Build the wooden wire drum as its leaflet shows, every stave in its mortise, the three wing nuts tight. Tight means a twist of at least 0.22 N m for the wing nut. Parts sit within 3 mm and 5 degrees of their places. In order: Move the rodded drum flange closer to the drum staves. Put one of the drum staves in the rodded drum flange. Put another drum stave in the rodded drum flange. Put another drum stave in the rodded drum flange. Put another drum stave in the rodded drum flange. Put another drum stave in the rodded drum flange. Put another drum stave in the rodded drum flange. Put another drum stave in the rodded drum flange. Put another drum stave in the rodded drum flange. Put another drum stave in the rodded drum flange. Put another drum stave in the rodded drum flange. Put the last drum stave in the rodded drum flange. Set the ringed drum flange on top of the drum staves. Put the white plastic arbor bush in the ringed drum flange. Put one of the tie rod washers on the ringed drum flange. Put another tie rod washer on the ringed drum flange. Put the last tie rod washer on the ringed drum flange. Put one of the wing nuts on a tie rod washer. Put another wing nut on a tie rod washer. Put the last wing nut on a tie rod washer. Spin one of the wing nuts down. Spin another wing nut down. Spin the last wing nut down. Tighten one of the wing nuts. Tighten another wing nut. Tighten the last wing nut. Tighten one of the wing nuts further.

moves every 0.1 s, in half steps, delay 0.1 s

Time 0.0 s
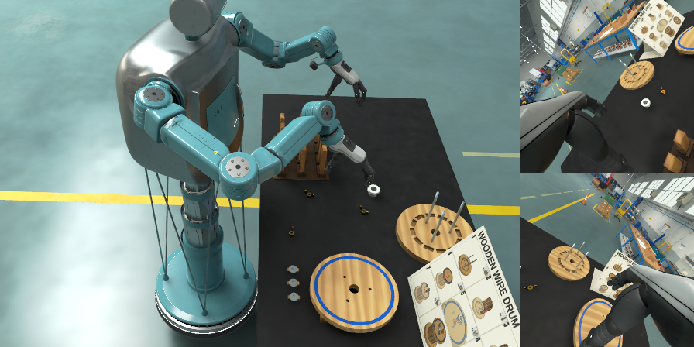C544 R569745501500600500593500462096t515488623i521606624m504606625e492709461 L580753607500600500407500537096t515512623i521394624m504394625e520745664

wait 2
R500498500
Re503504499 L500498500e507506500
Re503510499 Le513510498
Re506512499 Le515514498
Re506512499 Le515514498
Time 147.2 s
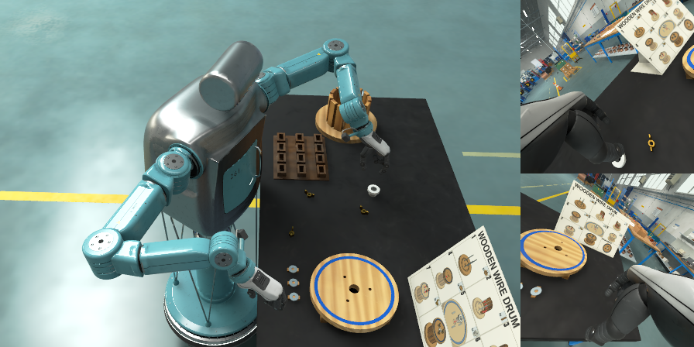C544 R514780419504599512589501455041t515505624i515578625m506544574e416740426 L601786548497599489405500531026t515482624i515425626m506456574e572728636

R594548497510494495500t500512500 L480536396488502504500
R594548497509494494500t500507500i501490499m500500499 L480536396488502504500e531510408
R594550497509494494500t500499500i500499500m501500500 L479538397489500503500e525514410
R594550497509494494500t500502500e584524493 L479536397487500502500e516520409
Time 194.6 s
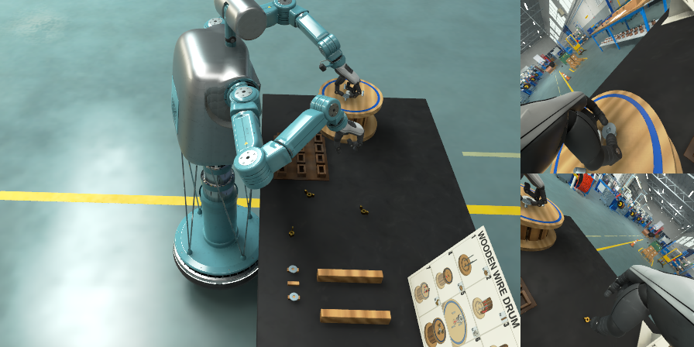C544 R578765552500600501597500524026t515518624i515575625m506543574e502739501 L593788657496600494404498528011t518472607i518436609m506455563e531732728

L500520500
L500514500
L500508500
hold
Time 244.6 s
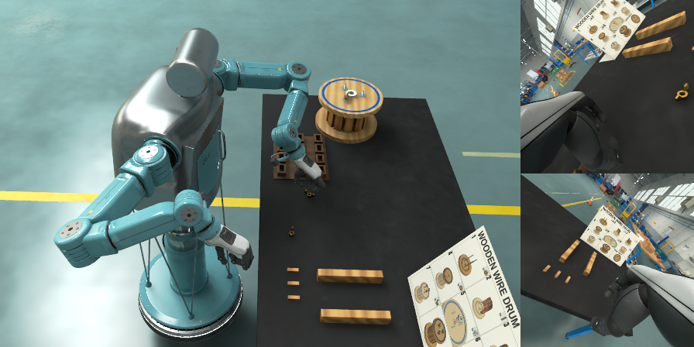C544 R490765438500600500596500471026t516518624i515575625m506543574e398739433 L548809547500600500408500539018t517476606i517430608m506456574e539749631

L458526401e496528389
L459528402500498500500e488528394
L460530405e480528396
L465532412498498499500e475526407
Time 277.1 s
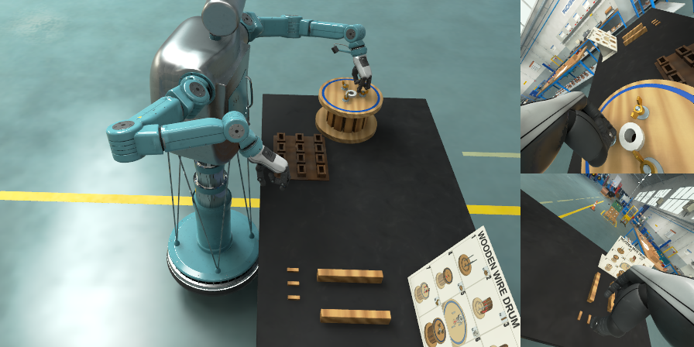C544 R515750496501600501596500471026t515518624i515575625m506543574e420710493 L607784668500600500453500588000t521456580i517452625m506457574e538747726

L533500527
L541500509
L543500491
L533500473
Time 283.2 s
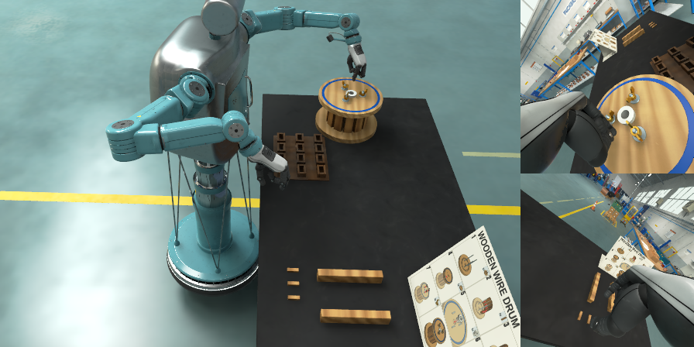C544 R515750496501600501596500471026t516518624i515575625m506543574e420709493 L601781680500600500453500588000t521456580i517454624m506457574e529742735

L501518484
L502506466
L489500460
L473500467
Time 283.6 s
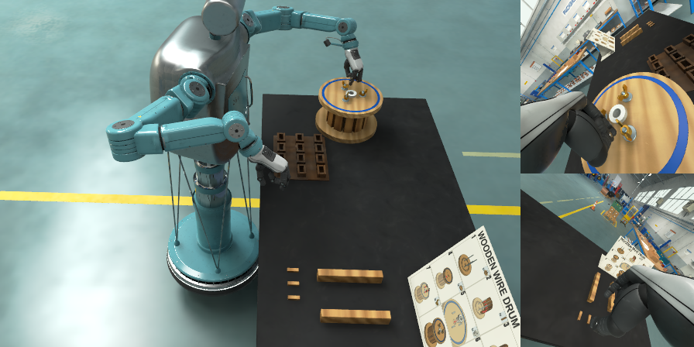C544 R515750496501600500596500471026t515518624i515575625m506543574e420709493 L600784676500600500453500588000t521456580i517453624m506457574e530744734

L462502486
L457502501
L462500519
L474500531
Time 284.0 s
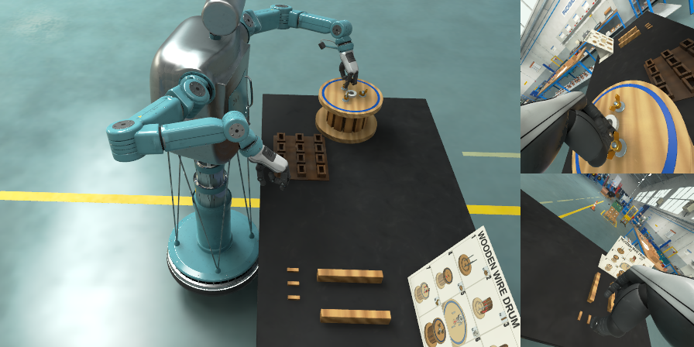C544 R515750496501600501596500471026t515518624i515575625m506543574e420709493 L594784673500600500453500588000t521456580i517452625m506457574e527742737

L492500540
L507502542
L510500530
Li500502499
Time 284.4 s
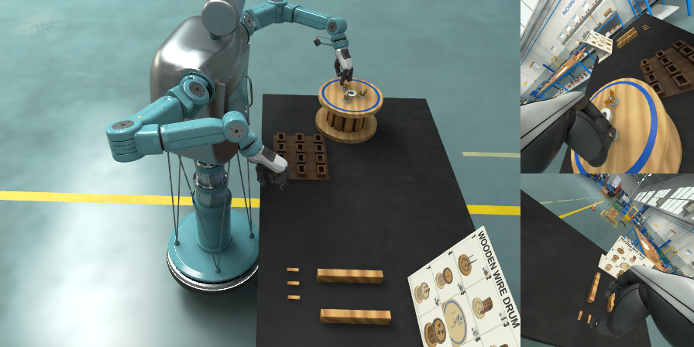C544 R515750496501600501596500471026t515518624i515575625m506543574e420709493 L591784681500600500453500588000t521456580i517451625m506457574e522737741

L504500505
hold
hold
hold
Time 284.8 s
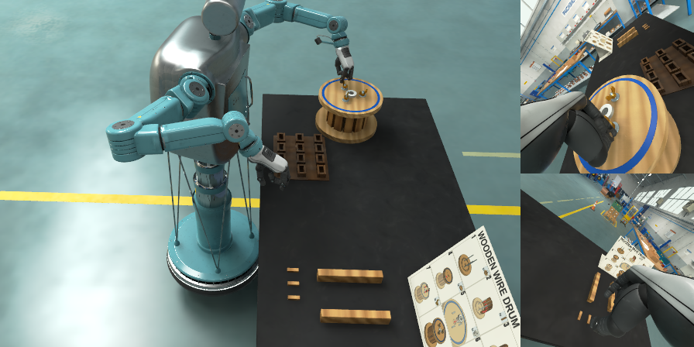C544 R515750496501600501596500471026t516518624i515575625m506543574e420709493 L592784682500600500453500588000t521456580i518455624m506457574e522737741

L518500504
L535500508
L543500499e531520477
L539502482i499494502
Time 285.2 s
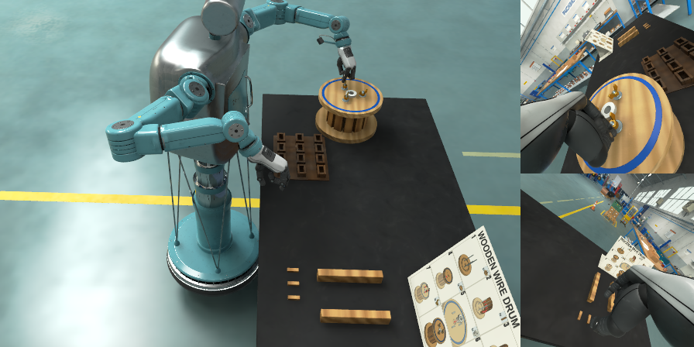C544 R515750496501600500596500471026t515518624i515575625m506543574e420709493 L596784683500600500453500588000t521456580i518456623m506457574e526740738

L524500465
L508500456i499496501
L489500458i499495501
L472502466
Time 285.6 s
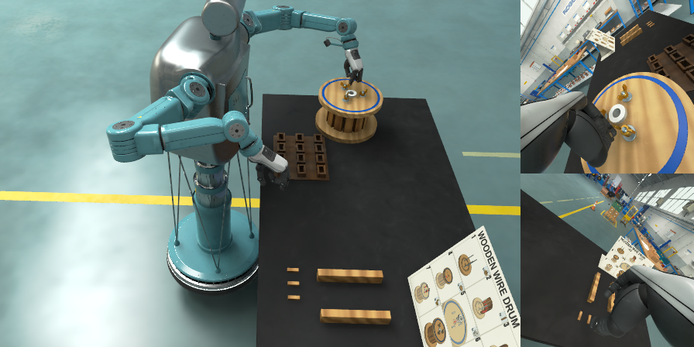C544 R515750496501600500596500471026t516518624i515575625m506543574e420710493 L601784677500600500453500588000t521456580i517454624m506457574e530743734

L460502485
L457502501i499495502
L464500520i499494502
L475500534i500497501
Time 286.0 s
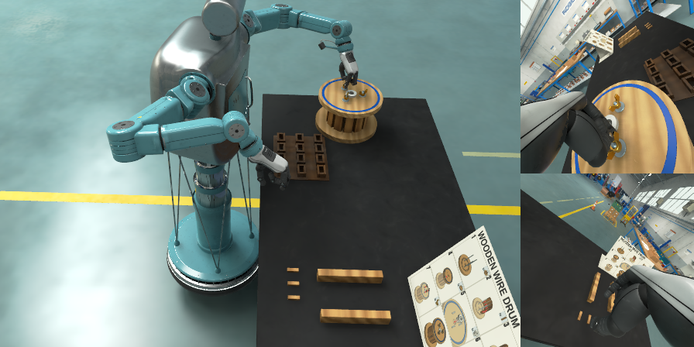C544 R515750496501600501596500471026t515518624i515575625m506543574e420710493 L594784673500600500453500588000t521456580i517451625m506457574e527741737

L493500542i500499500
L510502544i501504499
L530502535i500505498
L545502523
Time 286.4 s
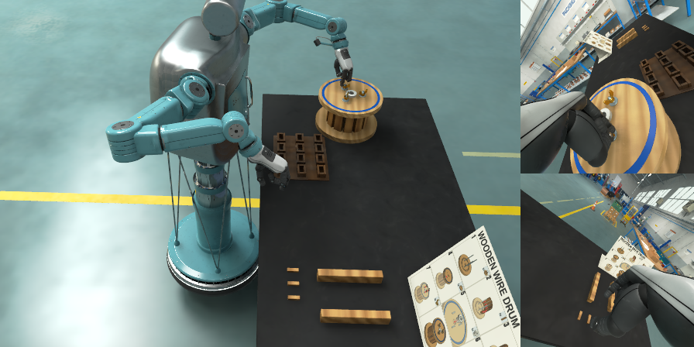C544 R515750496501600501596500471026t515518624i515575625m506543574e420710493 L591784681500600500454500589000t521456580i517448626m506457574e523738740

L547500501i500502499
L542498481
L527498465i499498500
L510500457i499495501
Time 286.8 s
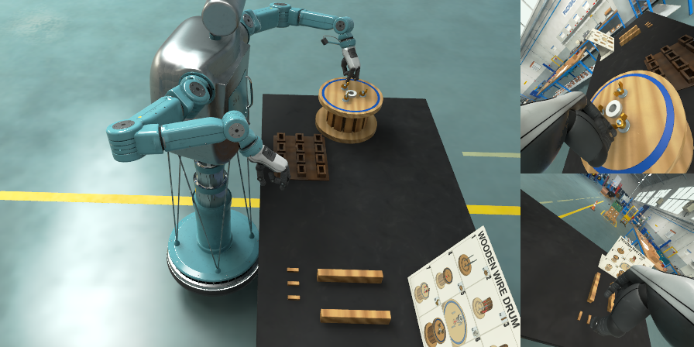C544 R515750496501600500596500471026t516518624i515575625m506543574e420710493 L600784680500600500453500588000t521456580i518456623m506457574e529743735

L490502459i499494502
L472502466i499493502
L460500485i499496501
L457500501i499496501
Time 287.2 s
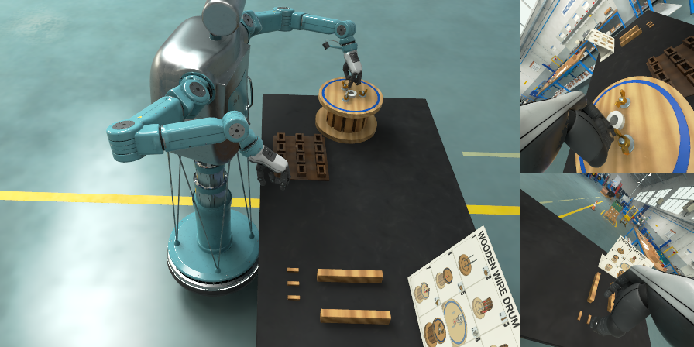C544 R515750496500600501596500471026t515518624i515575625m506543574e420710493 L597784673500600500453500588000t521456580i517453624m506457574e528743735

L464500520i499495501
L475500534
L493500542
L511502542i500499500
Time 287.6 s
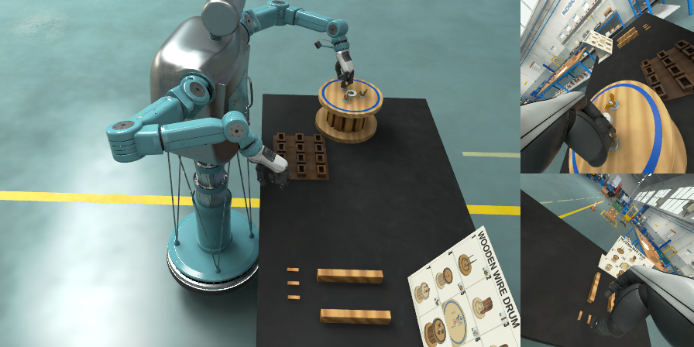C544 R515750496501600501596500471026t516518624i515575625m506543574e420710493 L591784676500600500453500588000t521456580i517450625m506457574e524739740

L531502533
L541500521
L547500501
L540500480i499494501
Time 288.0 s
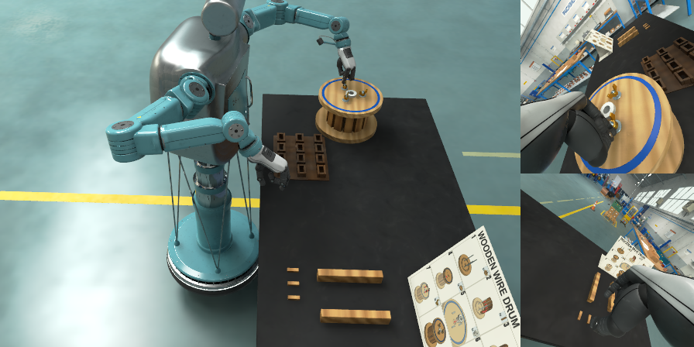C544 R515750496501600500596500471026t515518624i515575625m506543574e420710493 L596785683500600500453500588000t521456580i518454624m506457574e526741738

L527500465
L510500457e520508482
L489500460i498492502
L472500466i498492502
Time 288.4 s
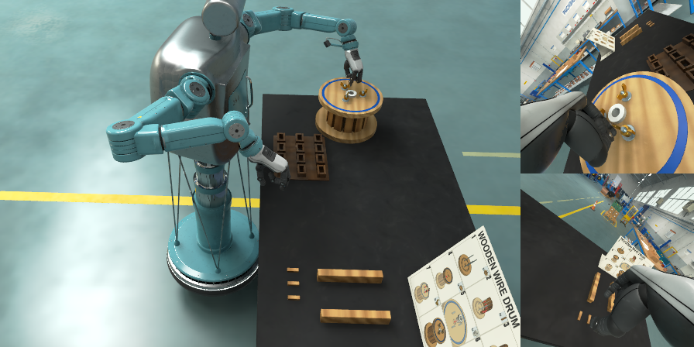C544 R515750496501600500596500471026t516518624i515575625m506543574e420710493 L600785676500600500453500588000t521456580i517453624m506457574e530743734

L460502485i498492501
L457500501
L465500523
L478500536i499500500
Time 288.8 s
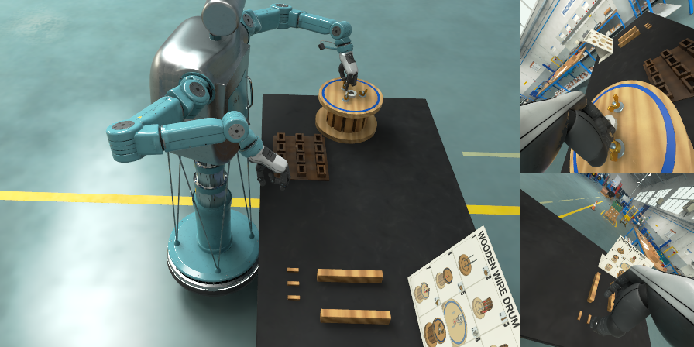C544 R515750496501600501596500471026t515518624i515575625m506543574e420710493 L592785673500600500453500588000t521456580i516448626m506457574e525740738

L495500542i500503499
L512500541
L529500530i500502499
L538502514
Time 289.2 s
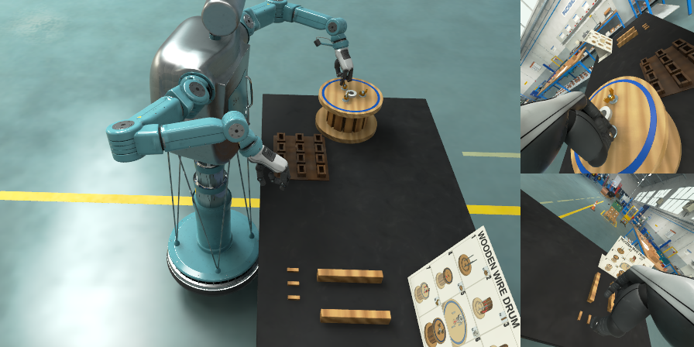C544 R515750496501600501596500471026t516518624i515575625m506543574e420710493 L592785681500600500453500588000t521456580i517452624m506457574e522737741

L544500497
L540500480i500498501
L524500465i499495502
L509500459i499497501
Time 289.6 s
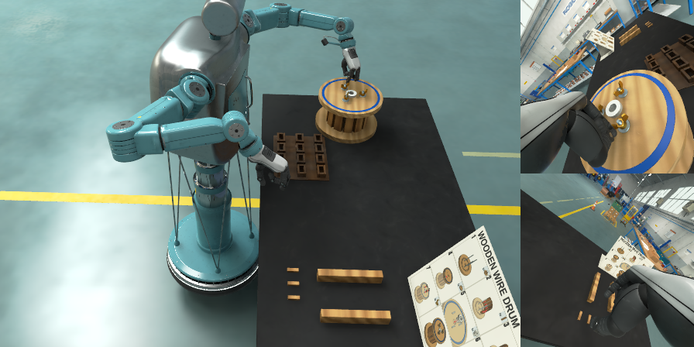C544 R515750496501600500596500471026t515518624i515575625m506543574e420710493 L600785680500600500453500588000t521456580i518456623m506457574e529743735

L502500471i499496501
Li499496501
L499502497i499496501
Li499495502
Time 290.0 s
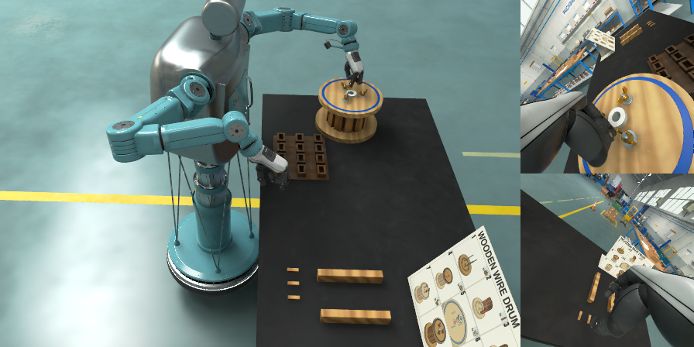C544 R515750496501600501596500471026t515518624i515575625m506543574e420710493 L601785675500600500453500588000t521456580i517454624m506457574e531744733

hold
L498486499
L498462499i500501500
L484454481i500503499
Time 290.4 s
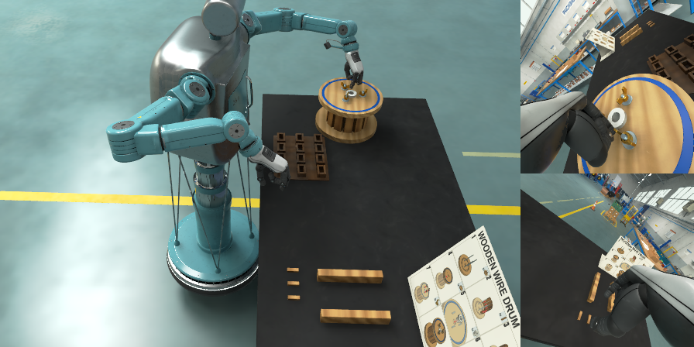C544 R515750496501600501596500471026t515518624i515575625m506543574e420710493 L600784675500600500453500588000t521456580i517449625m506457574e531744733

L459466449
L444492430i500501500
L446514431
L462526451
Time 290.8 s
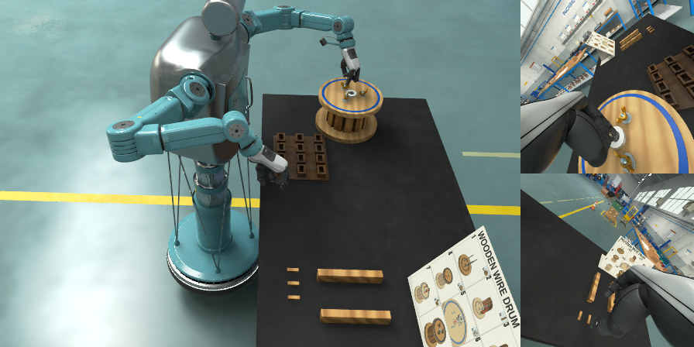C544 R515750496501600500596500471026t515518624i515575625m506543574e420710493 L592778665500600500453500588000t521456580i517453624m506457574e531743734

L483530478
L504526500
L524514515
L535504515
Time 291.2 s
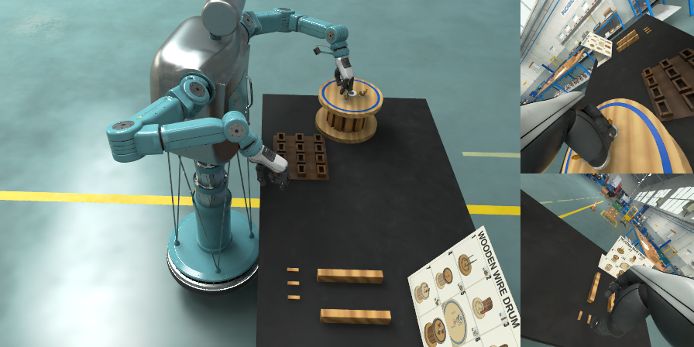C544 R515750496501600501596500471026t515518624i515575625m506543574e420710493 L590783661500600500453500588000t521456580i517452625m506457574e531745733

L541500502
L538500484
L529500468i500499500
L514500459
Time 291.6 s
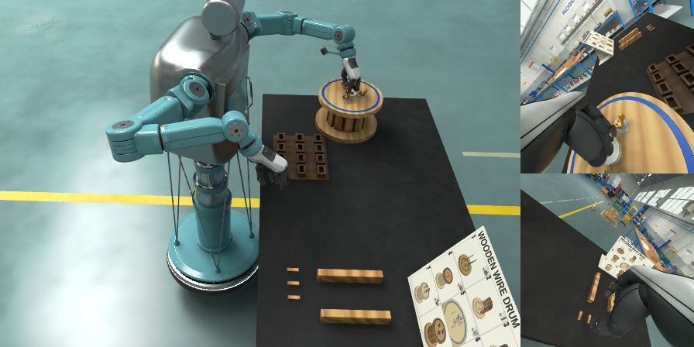C544 R515750496501600500596500471026t516518624i515575625m506543574e420710493 L597784660500600500453500588000t521456580i518456623m506457574e536748727

L494500456i499495502
L475502464i499493503
L460502478i499495502e491494511
L463502491
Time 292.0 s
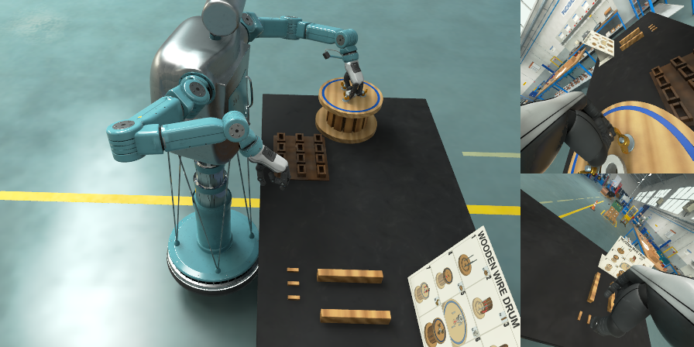C544 R515750496500600500596500471026t516518624i515575625m506543574e420710493 L596784653500600500453500588000t521456580i517452625m506457574e538749725

L480500497
hold
Li500503499
hold
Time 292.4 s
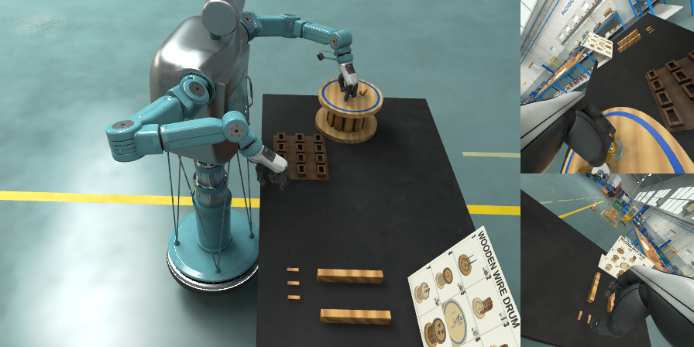C544 R515750496501600501596500471026t515518624i515575625m506543574e420709493 L592784652500600500453500588000t521456580i517449626m506457574e536748727

L499500502i501504499
Li500503499
L492500509i501504499
L480500521i501504499
L479500534i501505498
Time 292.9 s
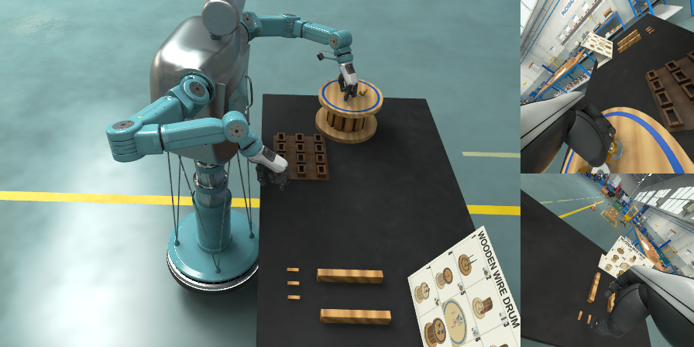C544 R515750496501600501596500471026t515518624i515575625m506543574e420709493 L591784652500600500453500589000t521456580i517450625m506457574e535748728

L490500546
L511500547i500505498
L532500539i500502499
L541500521
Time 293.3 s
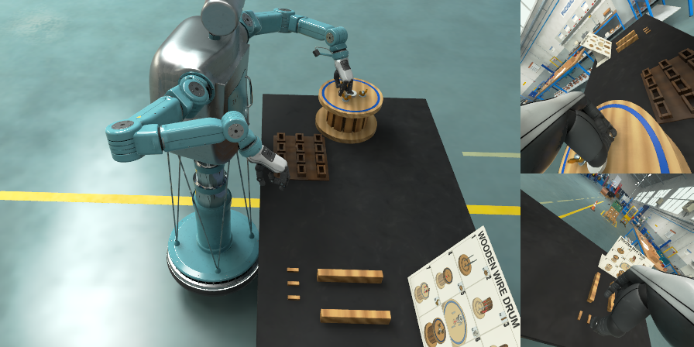C544 R515750496501600501596500471026t516518624i515575625m506543574e420709493 L589784661500600500453500588000t521456580i518455623m506457574e531745733

L542500500
L538500484
L529500468i499499500
L511500460i499498501
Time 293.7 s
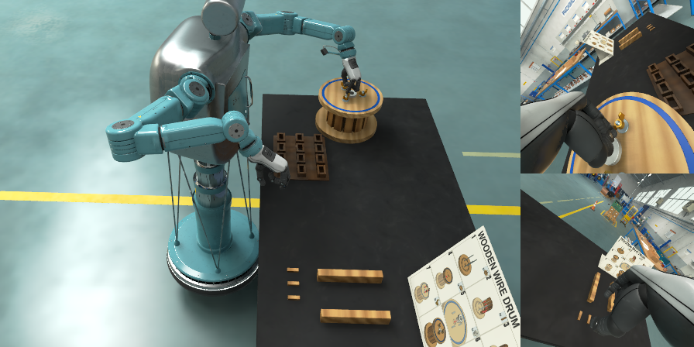C544 R515750496501600500596500471026t515518624i515575625m506543574e420709493 L597784661500600500453500588000t521457581i518457623m506457574e534747729

L491500457i499497501
L473502464
L460502478i499496501
L455502496i499496501
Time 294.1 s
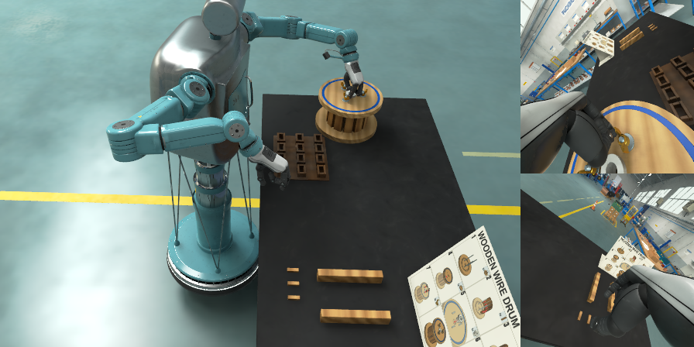C544 R515750496500600500596500471026t516518624i515575625m506543574e420709493 L596784653500600500453500588000t521457580i518456623m506457574e537749725

L458500514i499496501
L471500532
L488500542i499496501
L509500543
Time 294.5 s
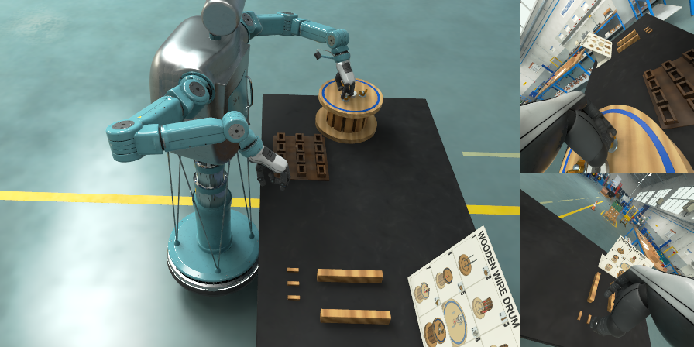C544 R515750496501600501596500471026t515518624i515575625m506543574e420709493 L588784656500600500453500588000t521456580i517453624m506457574e531746732

L526502535
L538502519i499497501
L544500501
L540500485
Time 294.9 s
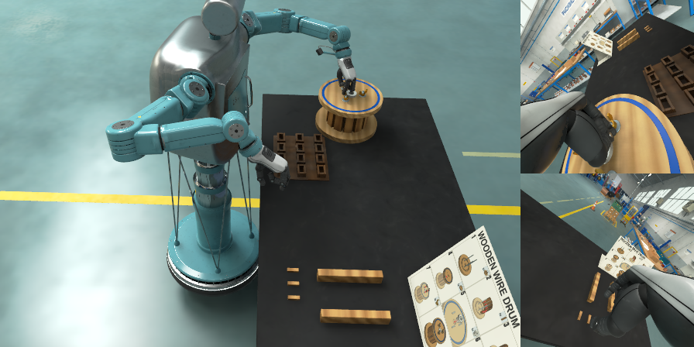C544 R515750496501600501596500471026t515518624i515575625m506543574e420709493 L594784662500600500453500588000t521456580i517453624m506457574e533746731

L530500467
L510500457i499495501
L491500454
L473502464
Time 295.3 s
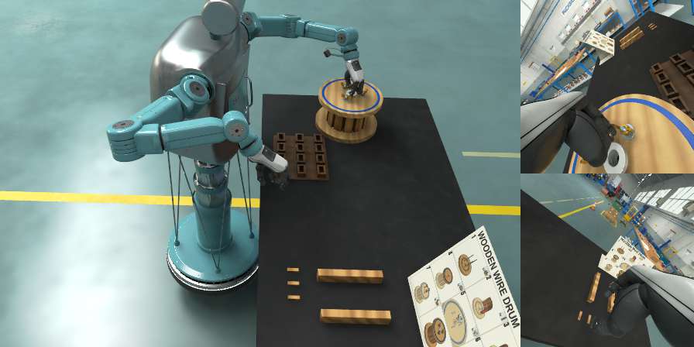C544 R515750496501600500596500471026t515518624i515575625m506543574e420709493 L599784657500600500453500588000t521456580i517452625m506457574e537748726

L462500479i499494502
L458502500
L461500518i499497501
L473500533i499500500
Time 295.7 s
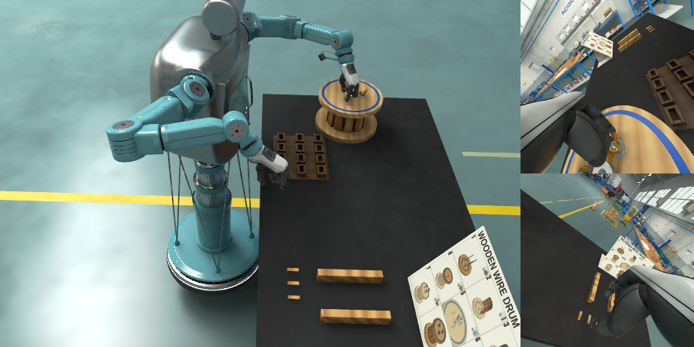C544 R515750496501600501596500471026t515518624i515575625m506543574e420709493 L591784653500600500453500588000t521456580i516445626m506457574e534748729

L492500544i500502499
L513502548i500504499
L535502545i500505499
L548500525i500504499e512498491
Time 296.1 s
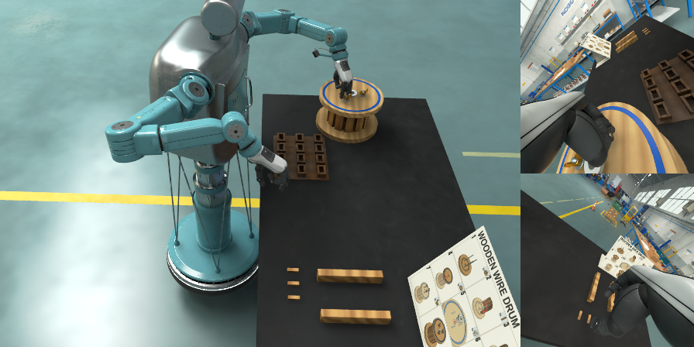C544 R515750496501600501596499471026t516518624i515575625m506543574e420709493 L588785660499600500454500589000t521456580i517451625m506457574e530745733

L549498500e526506476
L540498480
L530498467
L515498460
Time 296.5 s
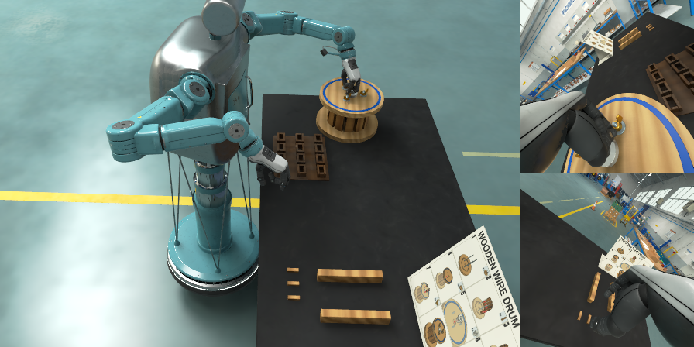C544 R515750496501600501596500471026t515518624i515575625m506543574e420709493 L596785661499600500454500589000t521456580i518456623m506457574e534747729

L495500455i499495502
L476502462i499494502
L461502476i499493502
L456500499i499495501
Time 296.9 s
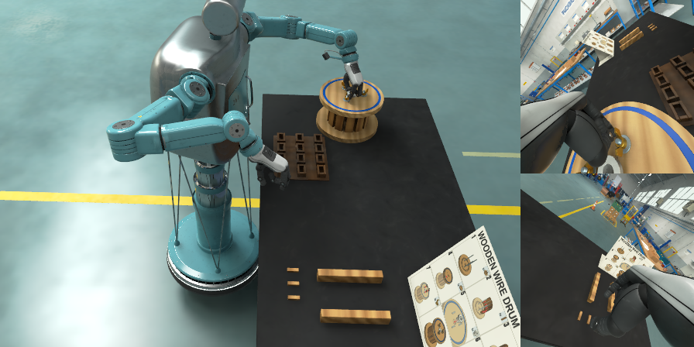C544 R515750496500600500596500471026t515518624i515575625m506543574e420709493 L596785653500600500453500588000t521456580i517454624m506457574e537749725

L461500518i499495502
L476500535
L493500542i500498500
L511500540i500502499
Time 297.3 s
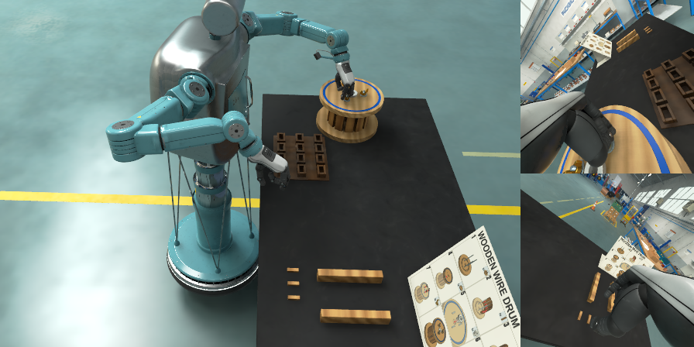C544 R515750496501600501596500471026t516518624i515575625m506543574e420709493 L588785657500600500453500588000t521456580i517449625m506457574e531745732

L528500531i500503499
L528502520
L515500509i500501500
Li500501500
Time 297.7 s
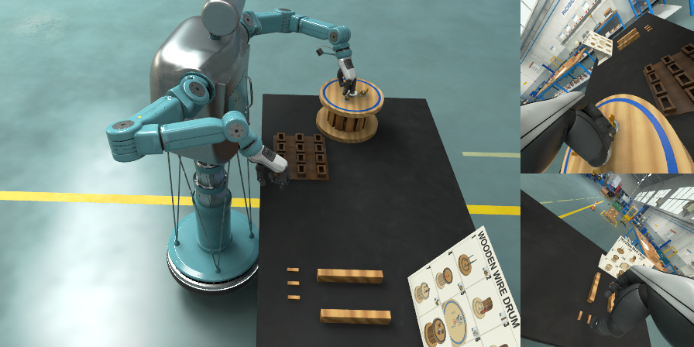C544 R515750496501600501596500471026t515518624i515575625m506543574e420709493 L592785662500600500453500588000t521456580i517452624m506457574e531745733

hold
hold
L501482498
L503462499500496500500
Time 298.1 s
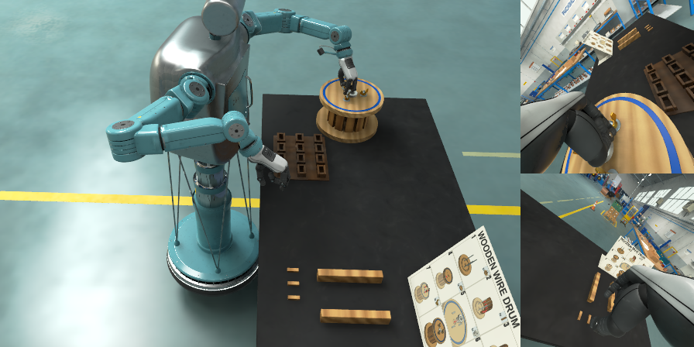C544 R515750496501600501596500471026t515518624i515575625m506543574e420709493 L593785663500600500453500588000t521456580i517453624m506457574e531745732

L509456501500484500500
L518464504500472500500
L532480508500466500500
L544492508500466500500
